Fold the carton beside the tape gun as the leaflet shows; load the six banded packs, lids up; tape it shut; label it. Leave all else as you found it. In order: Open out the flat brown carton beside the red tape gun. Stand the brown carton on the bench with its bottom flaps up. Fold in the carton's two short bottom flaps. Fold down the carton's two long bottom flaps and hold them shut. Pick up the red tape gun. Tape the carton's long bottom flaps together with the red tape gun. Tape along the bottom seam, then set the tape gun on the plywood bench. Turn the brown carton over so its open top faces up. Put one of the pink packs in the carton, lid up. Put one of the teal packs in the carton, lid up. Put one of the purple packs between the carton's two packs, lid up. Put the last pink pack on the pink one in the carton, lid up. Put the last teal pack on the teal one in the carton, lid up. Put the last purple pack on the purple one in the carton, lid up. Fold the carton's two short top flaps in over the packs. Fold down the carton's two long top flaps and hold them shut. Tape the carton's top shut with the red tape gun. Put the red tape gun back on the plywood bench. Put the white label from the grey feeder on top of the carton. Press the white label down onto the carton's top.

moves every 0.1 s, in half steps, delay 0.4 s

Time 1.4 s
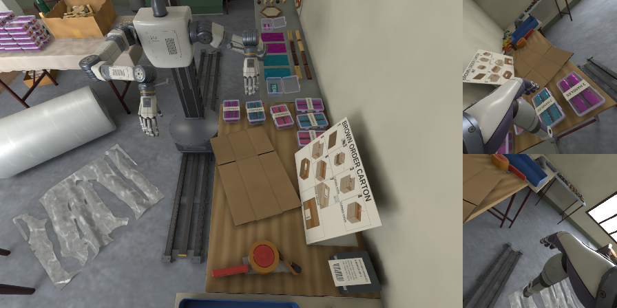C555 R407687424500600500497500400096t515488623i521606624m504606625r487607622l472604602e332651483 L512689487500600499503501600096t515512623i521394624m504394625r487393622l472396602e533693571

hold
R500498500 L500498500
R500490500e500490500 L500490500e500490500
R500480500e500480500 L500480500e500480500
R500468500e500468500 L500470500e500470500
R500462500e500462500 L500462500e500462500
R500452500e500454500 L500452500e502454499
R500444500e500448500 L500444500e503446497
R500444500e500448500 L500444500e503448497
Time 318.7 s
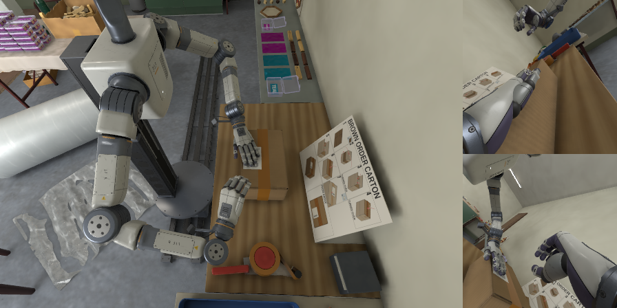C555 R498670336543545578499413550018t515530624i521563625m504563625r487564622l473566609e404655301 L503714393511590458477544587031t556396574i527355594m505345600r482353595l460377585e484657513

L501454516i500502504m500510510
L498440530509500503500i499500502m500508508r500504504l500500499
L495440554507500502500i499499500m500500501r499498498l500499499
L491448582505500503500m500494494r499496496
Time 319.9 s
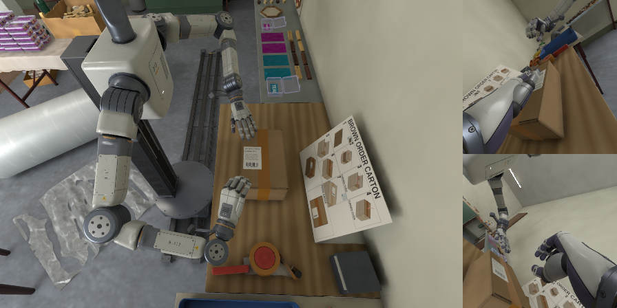C555 R498670336543545578500413550018t515530624i521563625m504563625r487564622l473566609e404655301 L501696419509594466476535590030t556396574i527356596m504347602r483355598l460377585e483633535

hold
hold
hold
Rt500494500i500506500m500507500r500506500l500506500 L508520470502502499500
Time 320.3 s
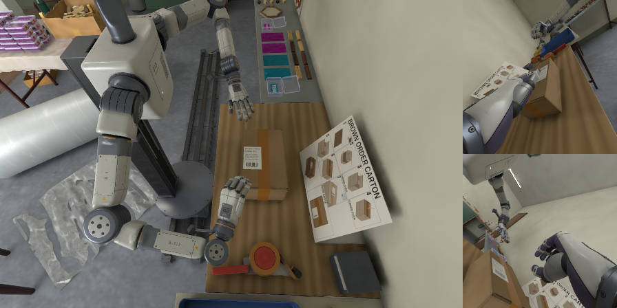C555 R498670336543545578500413550018t515530624i521563625m504563625r487564622l473566609e404655301 L499689440508595468475533591029t556396574i527358599m504347602r483355597l460377585e474614549

Rt500484500i500516500m500517500r500516500l500514500 L514538442504502501500
Rm500514500l500514500 L518552420e554574436
R503502497m500510500 L521550418e546570436
Rl500504500 L519552423502498499500
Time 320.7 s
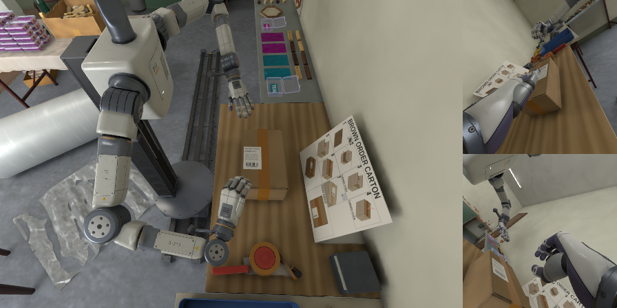C555 R499670336543545578500413550018t515530624i521563625m504563625r487564622l473566609e404655301 L499689442508595469475532592029t556396574i527359600m504347602r483355597l460377585e474613549

L515548433502498499500
L510546451
L507542467
L503542482
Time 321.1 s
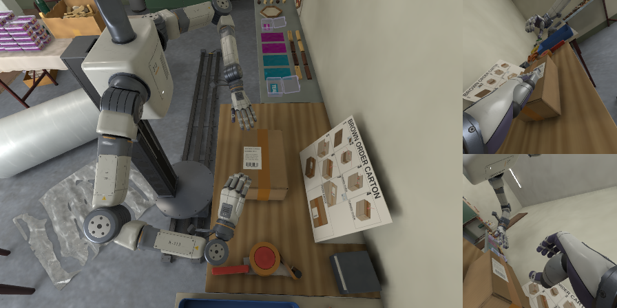C555 R499670336543545578500413550048t515515624i521579625m504579625r487580622l473581609e404655301 L502698427507596471476529592029t556396574i527359600m504347602r483355597l460377585e484626536

L500538487
L500536492498500499500
L498538492
L499532496r500500501
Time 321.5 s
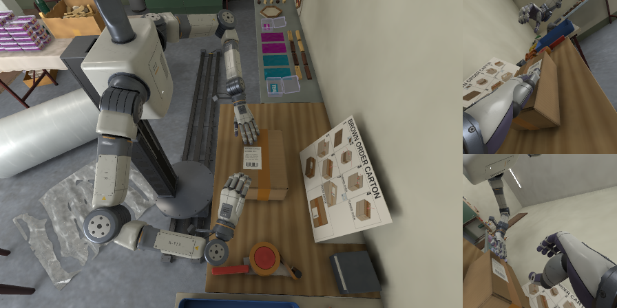C555 R499670336543545578500413550050t515514624i521579625m504579625r487580622l472582609e404655301 L504707418507596472475529593029t556396574i527359600m504347602r483355597l460377585e486635529

hold
Li501501501m501504505
Lr500502502
Li501502501m501505506r500502503
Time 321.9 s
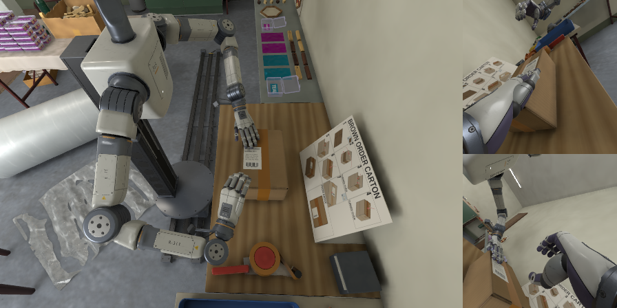C555 R498669336543545578499413550050t515514624i521579625m504579625r487580622l472582609e404655301 L504711417508595469475532591032t556396574i526355596m504344599r482354596l460377585e485640528

Lm501506507r500502502
Li502502501m501507508
L499502498i502502501m501507508
L498474501i502502500m501508509r500504504
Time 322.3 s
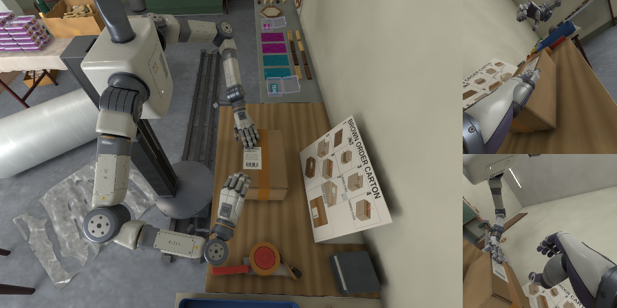C555 R498670336543545578499413550050t515514624i521579625m504579625r487580622l472582609e404655301 L504712416509594467476535591033t556396574i526354594m504343598r482353595l460377585e483643529

L497448509i502501499m501508509r500505505
L495430525i501498496m501507507r500502502
L488428552i499500500m500499499r500499499
L481432583500500500500i498502504m499496496
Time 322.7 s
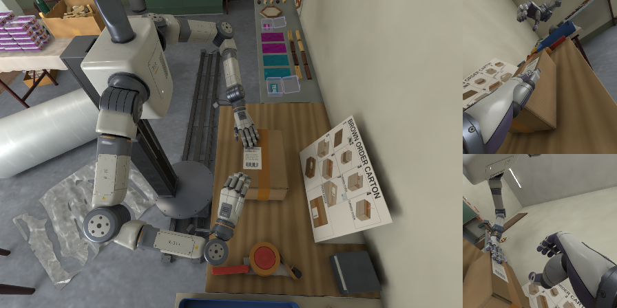C555 R498670336543545578500413550050t515514624i521579625m504579625r487580622l472582609e404655301 L504711416508594468475533591031t556396574i527356596m504346601r483354597l460377585e484641529

L477438603i499502503m499495495
L475442610498500501500
L480452587
L489474547498500501500
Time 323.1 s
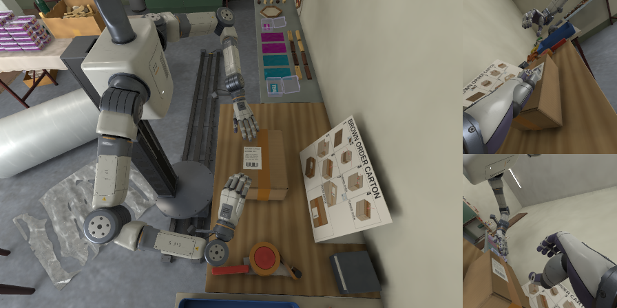C555 R499670335543545578500413550050t515514624i521579625m504579625r487580622l472582609e404655301 L503699423508595471475530592028t556396574i528355594m505351606r482356598l460377585e485631533

L496492514
hold
hold
hold
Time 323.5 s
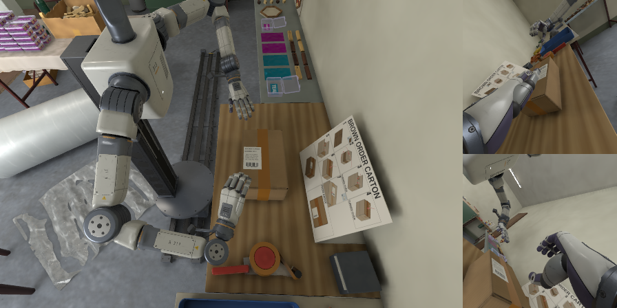C555 R498670336543545578499413550050t515514624i521579625m504579625r487580622l472582609e404655301 L499689442508595469475532592029t556396574i527357596m504347602r482356598l460377585e474614549

hold
hold
hold
hold
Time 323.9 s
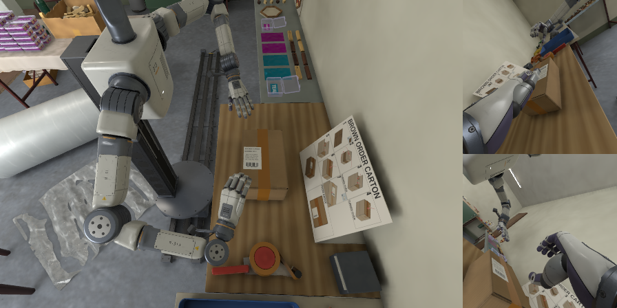C555 R499670336543545578500413550050t515514624i521579625m504579625r487580622l472582609e404655301 L498689442508595469475532591029t556396574i527357596m504347602r482356598l460377585e473612550

hold
hold
hold
hold
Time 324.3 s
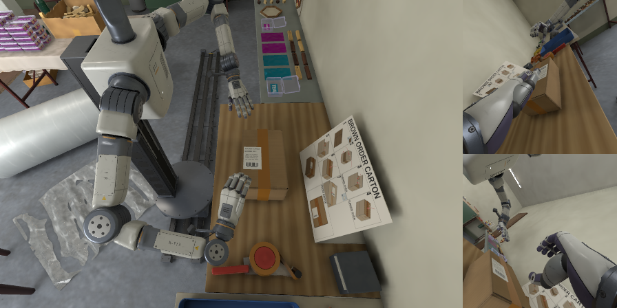C555 R499670336543545578500413550050t515514624i521579625m504579625r487580622l472582609e404655301 L498689442508595469475532591029t556396574i527357596m504347602r482356598l460377585e473612550

hold
hold
hold
hold
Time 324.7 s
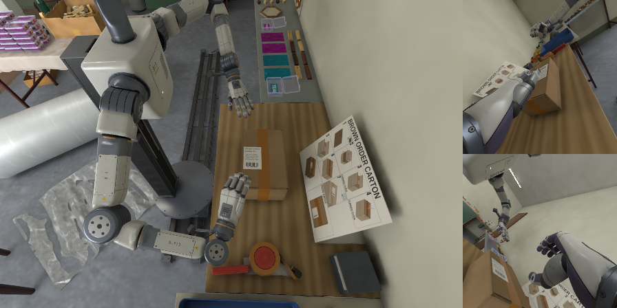C555 R498670336543545578500413550050t515514624i521579625m504579625r487580622l472582609e404655301 L498689442508595469475532591029t556396574i527357596m504347602r482356598l460377585e473612550

done
